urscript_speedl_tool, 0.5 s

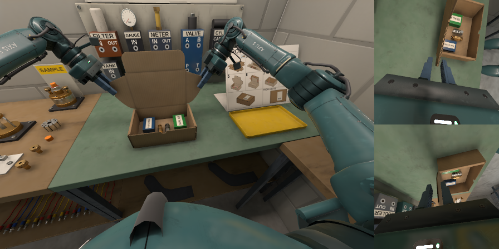R 54 228 510, -52 85 -6, 17 3 -99, 22. L -283 225 447, 52 85 11, 17 3 -98, 22. Base. Head -13 42. Camera 396, 0 67 74, 100 0 0

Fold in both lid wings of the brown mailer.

speedl(in_tool([0.000, 0.000, 0.005, 0.00, 0.00, 0.00]), a=5) # right
rq_move(254) # right
speedl(in_tool([0.000, 0.001, 0.005, 0.00, 0.00, 0.00]), a=5) # left
rq_move(255) # left
set_base([0.000, 0.000, 0.000])
set_head([0.00, 0.00])
